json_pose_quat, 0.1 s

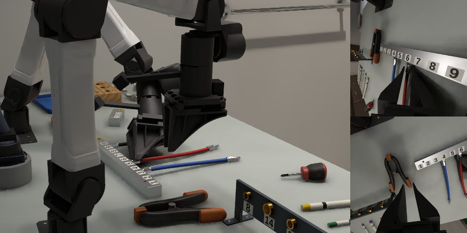R 267 -210 920, -2 0 -100, 8 100 0, 21. L 265 -18 821, -17 -72 -67, -9 69 -72, 20. Camera -97 -1124 1278, 36 88 -30, 93 -37 2
{"right": {"position": [0.267, -0.210, 0.920], "rotation": [0.009, -0.040, -0.999, 0.000], "gripper": 0.021}, "left": {"position": [0.265, -0.018, 0.821], "rotation": [0.096, 0.008, -0.915, 0.393], "gripper": 0.020}}

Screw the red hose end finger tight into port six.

{"right": {"position": [0.266, -0.210, 0.919], "rotation": [0.009, -0.039, -0.999, 0.000]}, "left": {"position": [0.268, -0.021, 0.824], "rotation": [0.105, 0.024, -0.948, 0.300], "gripper": 0.025}}
